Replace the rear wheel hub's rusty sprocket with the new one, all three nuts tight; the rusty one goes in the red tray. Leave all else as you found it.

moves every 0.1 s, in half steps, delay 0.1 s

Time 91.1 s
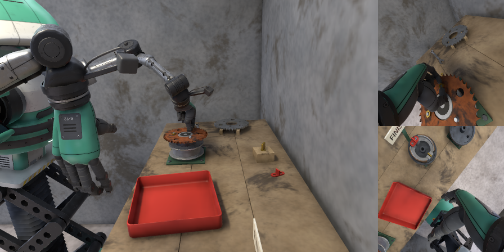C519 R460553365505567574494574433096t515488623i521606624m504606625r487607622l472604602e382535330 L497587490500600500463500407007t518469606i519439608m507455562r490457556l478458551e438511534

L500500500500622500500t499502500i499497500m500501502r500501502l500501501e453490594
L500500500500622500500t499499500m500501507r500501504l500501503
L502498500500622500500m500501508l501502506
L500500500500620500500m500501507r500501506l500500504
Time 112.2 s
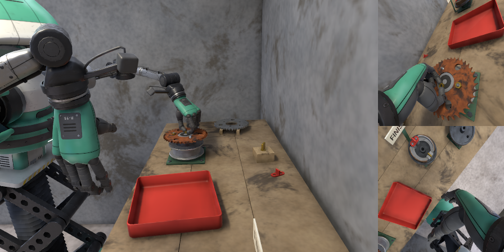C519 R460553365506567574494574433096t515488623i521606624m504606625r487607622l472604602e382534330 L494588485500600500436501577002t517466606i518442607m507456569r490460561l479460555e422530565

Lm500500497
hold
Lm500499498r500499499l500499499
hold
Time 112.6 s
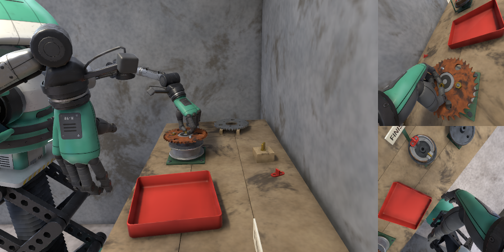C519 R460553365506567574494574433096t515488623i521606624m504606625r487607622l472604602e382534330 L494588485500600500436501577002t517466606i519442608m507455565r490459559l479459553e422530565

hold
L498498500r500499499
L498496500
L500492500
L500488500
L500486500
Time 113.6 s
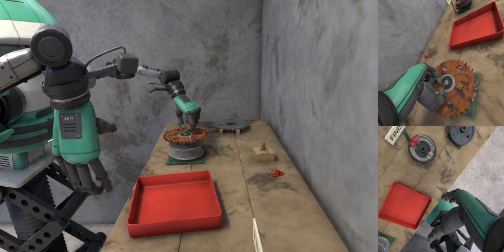C519 R460553365506567574494574433096t515488623i521606624m504606625r487607622l472604602e382534330 L494585485500600500436500577002t517466606i519442608m507455565r490458558l478459552e422530565

hold
L499486506500498502500
L498474517502496502500
L495474544500490500500
L492488574500482500500
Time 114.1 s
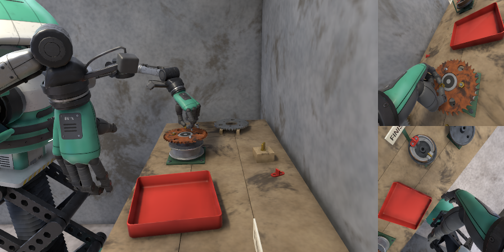C519 R460553365506567574494574433096t515488623i521606624m504606625r487607622l472604602e382534330 L494582488500600500434500575002t517466606i519442608m507455565r490458558l478459552e420529567

L489496601500476500500
L488498613500474500500
L489500617500474500500
L489502617500472500500
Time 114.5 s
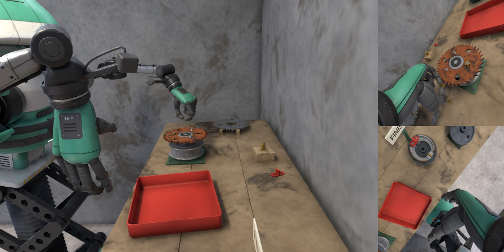C519 R460553365506567574494574433096t515488623i521606624m504606625r487607622l472604602e382534330 L491581510500600500422500562002t517466606i519442608m507455565r490458558l478459552e406531577

L491514615500470500500
L491534606500468502500
L493566579500472502500
L495590550500476500500
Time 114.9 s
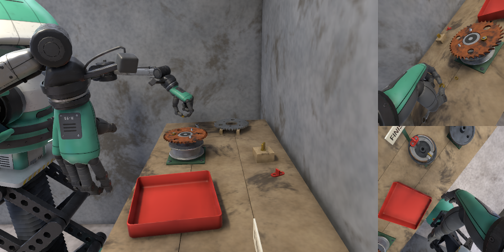C519 R460553365506567574494574433096t515488623i521606624m504606625r487607622l472604602e382534330 L489588531500600500410500544002t517466606i519442608m507455565r490458558l478459552e394534581

L497600523500482500500
L499590506502486500500
L502568500502490500500t501496499i500505498e514502497
L500546500
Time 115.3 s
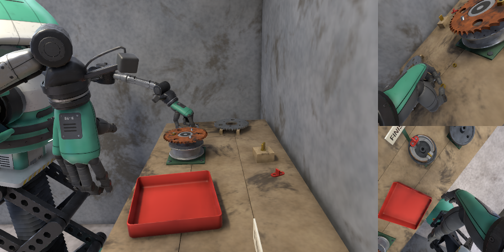C519 R460553365506567574494574433096t515488623i521606624m504606625r487607622l472604602e382534330 L489605534499600500406499535002t517466606i519443608m507455565r490458558l478459552e394536581

L500520500500498498500
hold
hold
Li501503498
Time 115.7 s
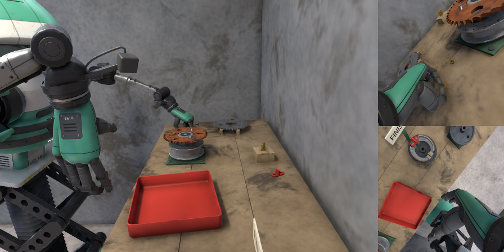C519 R460553365506567574494574433096t515488623i521606624m504606625r487607622l472604602e382534330 L489609534500600500406500534002t518466607i519444608m507455565r490458558l478459552e395536581

L500500500t500497499i500502499m500501501r500500501l500500501
L500502500m500501502
L500506500t500497498m500501503r500500502l500501502
L500508500
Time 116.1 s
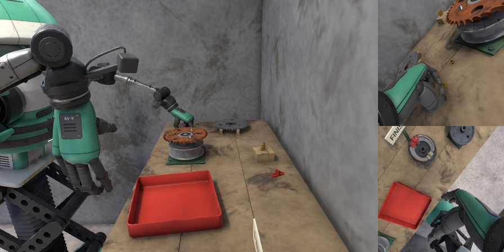C519 R460553365506567574494574433096t515488623i521606624m504606625r487607622l472604602e382534330 L489609534500600500406500534000t518465607i519444608m507456566r490458559l478459553e395536581

L500510500
L500510500i501502500
L500510500t499500501i500501501m500500507r500502506l501501505
L498498500t499497501i500503501
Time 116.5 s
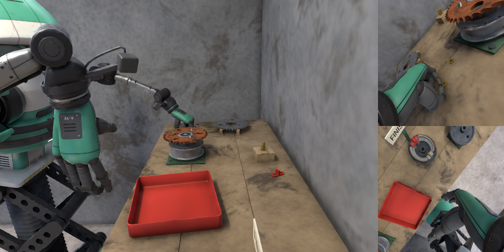C519 R460553365506567574494574433096t515488623i521606624m504606625r487607622l472604602e382534330 L489611534501600500406501534000t518463605i519447606m507457569r490459561l478460556e396537581

hold
Lt500496501
Lt500496500
Lt500500499
Lt501498498i501503498m500500498r500499499l500500499
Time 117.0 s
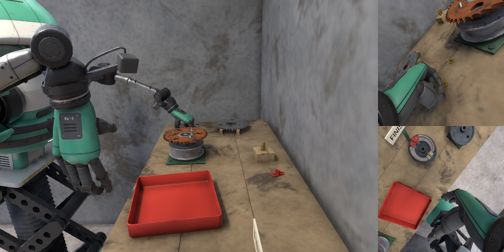C519 R460553365506567574494574433096t515488623i521606624m504606625r487607622l472604602e382534330 L489610534500600500406500534000t517460607i519448608m507456574r490460566l479461559e396537581

L500500500500498500500t501500499i501502499
L500500500500494500500t500504500i499495500m499500499
Lt500510500i498488500m499500501r500500501l500500501
L500498500t500510501i498486501m500500502
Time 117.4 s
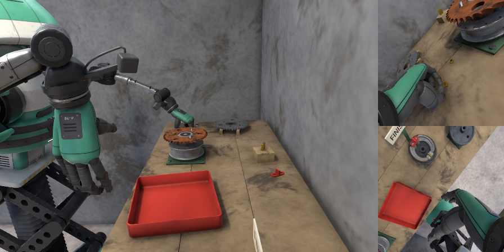C519 R460553365506567574494574433096t515488623i521606624m504606625r487607622l472604602e382534330 L489610534500600500405500532000t517461606i520448607m506456572r490459565l479461558e396537581

Lt500508501i498489500
L500496500t500504500i499495500
L500496500
L500494500
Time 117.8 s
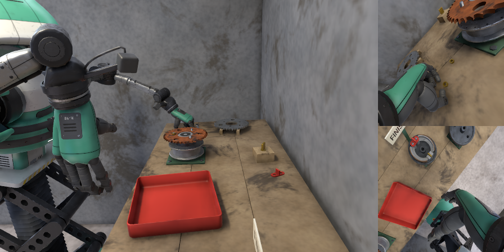C519 R460553365506567574494574433096t515488623i521606624m504606625r487607622l472604602e382534330 L489610534500600500405500531012t517472607i517434608m506456574r490459566l479461560e395537581

L500494500
hold
hold
L500500500
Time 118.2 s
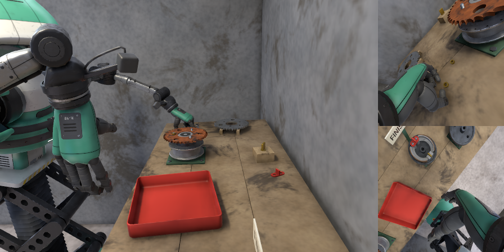C519 R460553365506567574494574433096t515488623i521606624m504606625r487607622l472604602e382534330 L489609534500600500405500531012t517472606i517434608m507456574r490459566l479461560e395537581

hold
L500498500
L500484500t500497499i500503499m500500499r500500499l500500499
L500466500t499500500i500500501m499500500r499500500l501500500
L498440500t500500501i500501500
L498420498500502500500m500500501r500500501l500500501
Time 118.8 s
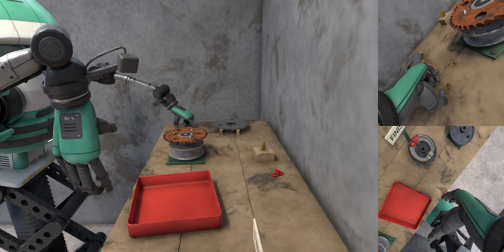C519 R460553365506567574494574433096t515488623i521606624m504606625r487607622l472604602e382534330 L489603534500600500405500531011t517472606i517434608m506457574r490460566l479461559e394536581

L498402492
L497398484500508502500
L494416462500538502500t500500499
L491442441500572500500
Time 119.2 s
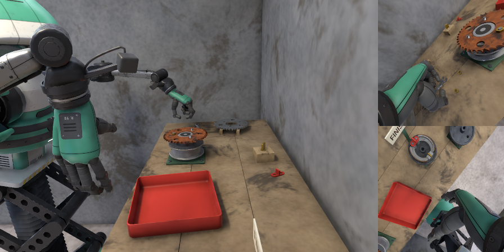C519 R460553365506567574494574433096t515488623i521606624m504606625r487607622l472604602e382534330 L489586532500600500406500535011t517472607i517435608m506457575r490460566l478461560e392534582

L489472421500596500500
L488490408500604500500e572486472
L486500399500608500500
L486498399500608500500
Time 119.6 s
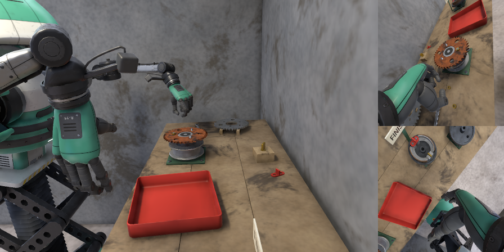C519 R460553365506567574494574433096t515488623i521606624m504606625r487607622l472604602e382534330 L486581516500600501448499585011t517472606i517435608m506457575r490460566l478461560e401532579

L483500397500610500500
L486500399500610500500e605498419
L486502401500608500500e600498406
L488502408500606500500e592500396
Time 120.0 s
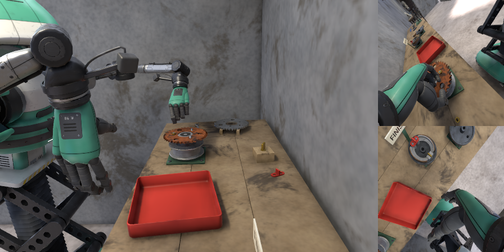C519 R460553365506567574494574433096t515488623i521606624m504606625r487607622l472604602e382534330 L483581495500600501522499598011t517472606i517435608m506457575r490460566l478461560e421531566

L490508428500596500500e574504400
L492514453500582500500e555506414
L495516477500562500500e535506437
L498514490500542500500
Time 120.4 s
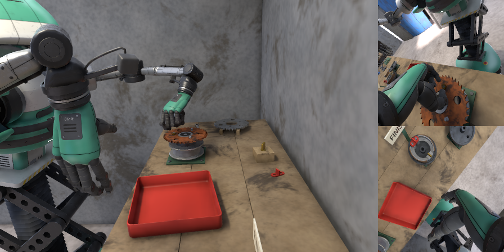C519 R460553365506567574494574433096t515488623i521606624m504606625r487607622l472604602e382534330 L481583481500600500578500562011t517472606i517435608m506457575r490460566l478461560e438532543

L500510498500522500500
hold
hold
hold
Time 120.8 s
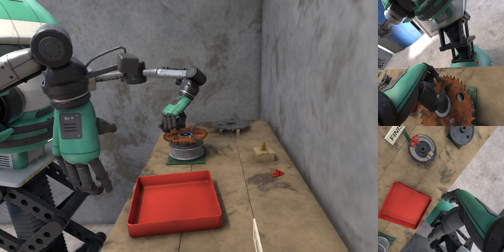C519 R460553365506567574494574433096t515488623i521606624m504606625r487607622l472604602e381534330 L481584481500600500584500554011t517472606i517435608m506457575r490460566l478461560e440533541

hold
L498504500500510500500t500499500i500501500m500500499l500500499
L498508500500520500500t500496499i500504499m500500497r500500497l500500498
L500512500500520500500t500499500i500501500m500500499r500500499l501500500
L500512500500514500500m500500501r500500501
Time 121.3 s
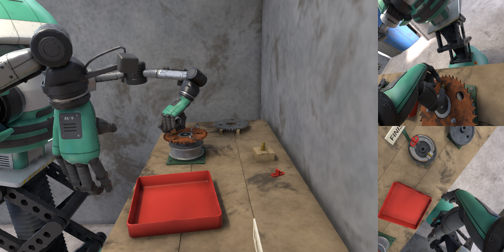C519 R460553365506567574494574433096t515488623i521606624m504606625r487607622l472604602e381534330 L481586481499600500589501545008t517469606i518437607m506457572r490460565l479461559e441534538

L500510500
Lr500500501
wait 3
Lt500495500i500505500
L500500500500496500500
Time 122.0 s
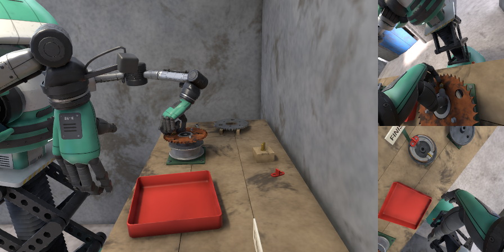C519 R460553365506567574494574433096t515488623i521606624m504606625r487607622l472604602e381534330 L481587481499600500590501543009t517470606i518436608m506457574r490460566l479461560e441534538

L500500500500494500500i501505500
L500500500500494500500i501505500
L498498500500490500500t500503500i501505500
L498498500500484500500t500503500i500501500
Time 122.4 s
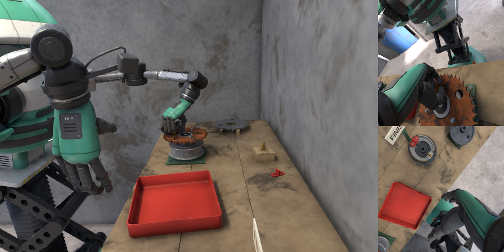C519 R460553365506567574494574433096t515488623i521606624m504606625r487607622l472604602e381534330 L481587481499600500589501546002t517466606i518441608m506457574r490460566l479461560e441534538

L500500502500464500500t500499499i500502498m500500499r500500499l500500499e487496532
L502502502500440500500t500496498i500503497m500500497r500500497l500500497
L503500503500410500500
L503500503500390500500t501496499i501505498m500500497r500500497l500500497e442494591
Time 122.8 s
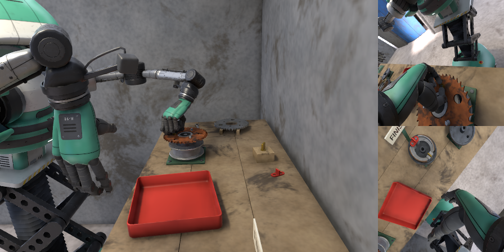C519 R460553365506567574494574433096t515488623i521606624m504606625r487607622l472604602e382534330 L481587481500600500570500571002t517467606i518442608m506457572r490460564l479461558e436534548

L501500504500378500500i501506498m500500497r500500497l500500498
L499500504500378498500t500496498i501507497m500500497l500500498
L499502504498386498500t500495498m500500497r500500497l500499498e435480568
L499502504498396500500t501494497i502508496m500500497r500500497l501499498
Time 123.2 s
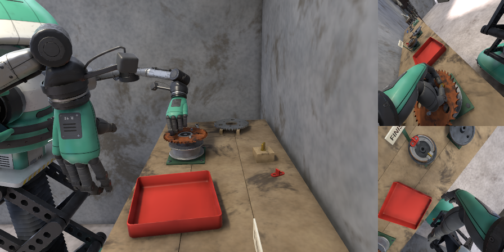C519 R460553365506567574494574433096t515488623i521606624m504606625r487607622l472604602e382534330 L482587481500600501495499600002t517466606i518442608m507457569r490460561l479461555e423531564

L497502505498404500500m500500497l501499498
L497502503500408500500m500500497r500499498l500499498
L494504501500412500500
L494504501500410500500
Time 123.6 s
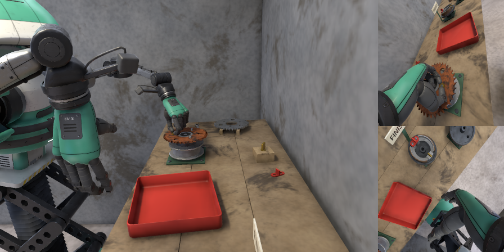C519 R460553365506567574494574433096t515488623i521606624m504606625r487607622l472604602e382534330 L482587482500600500441499581002t518466606i519442608m507456565r491459558l479459553e418528568

L494504501500404500500m500499498r499499498l500499499
L494502501502398500500
L494502499502390500500
L494502499502382500500e568486426
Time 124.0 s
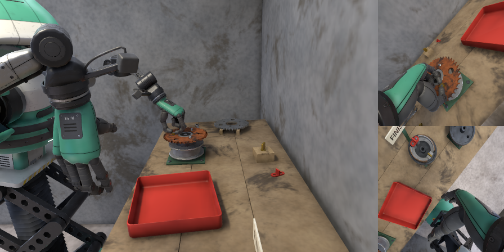C519 R460553365506567574494574433096t515488623i521606624m504606625r487607622l472604602e382534330 L482587482499600500402499518002t518466606i519442608m507456563r490458556l478458551e424526563

L496502499502376500500
L495502497502374500500e572496398
L495502497502376500500e561488394
L497502497502376502500e547462389
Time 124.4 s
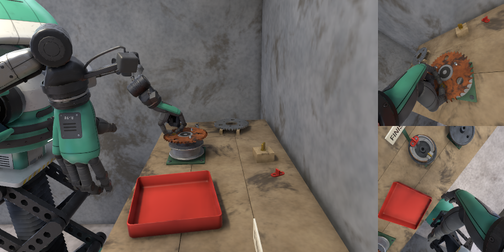C519 R460553365506567574494574433096t515488623i521606624m504606625r487607622l472604602e382534330 L481587482500600499422499438002t518466606i519442608m507455563r490458556l478458551e437524545

L497502497502376502500e532434384
L498500498504378499500e517426392
Re500502500 L500500498502396500500e507446412
L502500498502420500500
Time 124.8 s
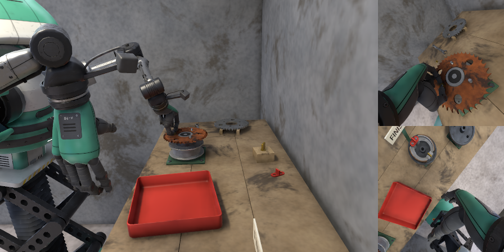C519 R460553365506567574494574433096t515488623i521606624m504606625r487607622l472604602e381534330 L480587481500600500494500400002t518466606i519442608m507455563r490458556l478458551e441511525

L502500500500454500500
hold
hold
Li501508495r500499499
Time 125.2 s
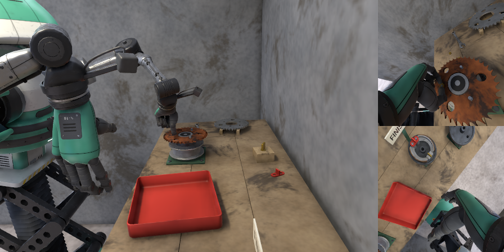C519 R460553365506567574494574433096t515488623i521606624m504606625r487607622l472604602e382534330 L480587481500600500521500402002t518466606i519442608m507455563r490458556l478458551e442512522

L502500502500502500500t500497499i500504498r500499500
L502500502500508500500t500501500i500500501r500501500
L502500502500526500500i500499500r500501500e495486503
L500500502500550502500t500502500i500498500
L500498502500580502500t500503501i500497500
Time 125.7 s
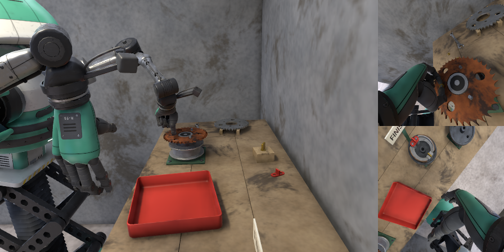C519 R460553365506567574494574433096t515488623i521606624m504606625r487607622l472604602e382535330 L481587481500600500510500400003t518467606i519442609m507455563r490459556l478458551e441510523

L501498504500606500500t500504500i500496500e477472552
L501500504500618500500t500503500i499495499m500501504r500500503l500501501
L499500504500622500500t500501500m500501506r500501504l501502505e460476580
L500500502500622500500m500500506r500499505l500501503
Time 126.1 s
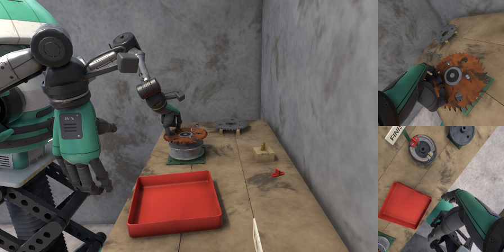C519 R460553365506567574494574433096t515488623i521606624m504606625r487607622l472604602e382534330 L481587482499600500441499420009t518471606i519437608m507456565r490459558l478459552e435505536

L502500502500622500500m500500506r500501505l501501505
L502500500500622500500m500500506r500501504l500501504e446540610
L502500500500620500500r500502503
L502500502498610500500r500500502
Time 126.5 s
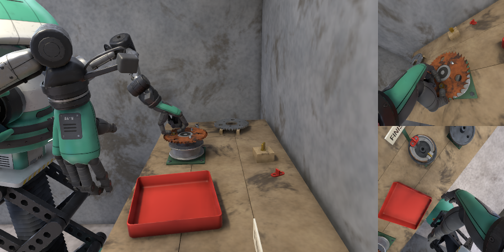C519 R460553365506567574494574433096t515488623i521606624m504606625r487607622l472604602e382535330 L481587482499600501400499492009t518470606i518435608m507457573r490460564l478461558e425510557

L504500501498600500500r500500502l501500501e455524557
L504500499498592500500
L504498499498586500500
L504498499498580500500e498544517
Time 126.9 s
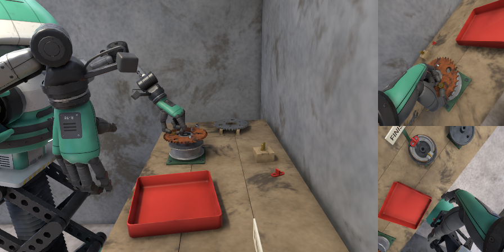C519 R460553365506567574494574433096t515488623i521606624m504606625r487607622l472604602e382535330 L481587482500600501419499558009t518470606i518435608m507456574r490460566l479461559e418514565

L503500497498580500500e505568513
L502502498498584500500e515576505
L500500500498590500500e528574488
L500498500498600500500
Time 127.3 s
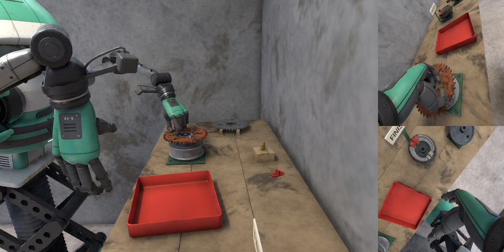C519 R460553365506567574494574433096t515488623i521606624m504606625r487607622l472604602e382534330 L482587482500600501463499593009t518470606i518435608m507456574r490460566l479461559e421528566

L500502498500612500500
L501498496500620500500
L499498494500622500500
L497498497500612500500e560502411
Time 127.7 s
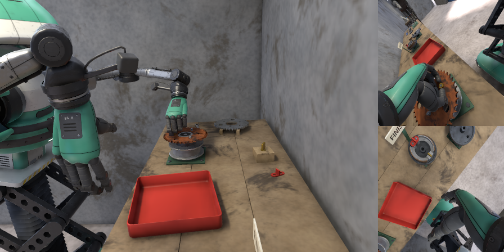C519 R460553365506567574494574433096t515488623i521606624m504606625r487607622l472604602e382534330 L482587481500600500539500592009t518470606i518435608m507456574r490460566l479461559e433534553

L498498498502594500500
L498498500502562500500
L500498500502528500500
hold
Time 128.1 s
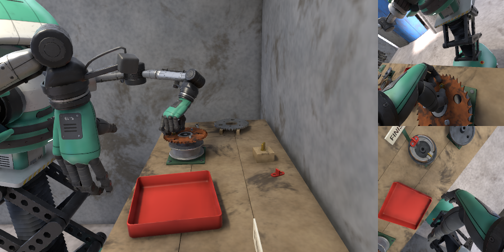C519 R460553365506567574494574433096t515488623i521606624m504606625r487607622l472604602e382535330 L481587481499600499582501557009t518470606i518435608m507456574r490460566l479461559e439534542

hold
hold
L500500500502496500500t500497500i500503500
L500500500502492500500t500495500i500505500
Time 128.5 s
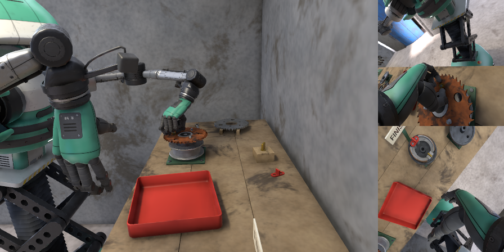C519 R460553365506567574494574433096t515488623i521606624m504606625r487607622l472604602e382535330 L481587481499600500582501557009t518470606i518435608m507456574r490460566l479461559e439534542

L500500502500492500500
L500498502500492498500i500505500
L500498500500490498500i501505500
L500498500500484500500t500499500i501505500
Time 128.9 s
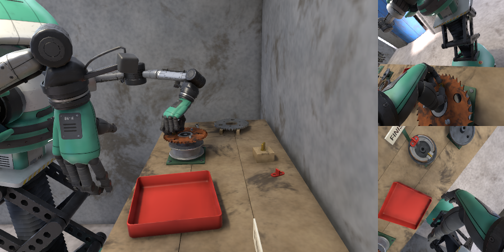C519 R460553365506567574494574433096t515488623i521606624m504606625r487607622l472604602e382535330 L482587481500600500579500561002t518466606i518441608m507456574r490460566l479461559e439534543

L500500502500464500500t500498500i500500499
L502502502500440500500t500500499i500502498e472496549
L503502503500412500500t501497498i501505497m500500498r500499498l500500498
L501502504498394500500t501494497i502509496m500500497r500500497e440490583
